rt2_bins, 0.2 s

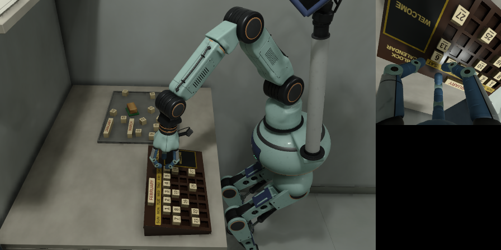R 442 259 93, 10 0 -99, 5 100 1, 30, tips 0 -38 147, 13 8 147, -13 8 147. Base. Camera 443 1186 960, -7 -80 -60, -100 7 2

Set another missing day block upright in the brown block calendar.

0 137 86 125 128 133 127 201 128 128 128 128 128 128 128 128 128 128 128 128
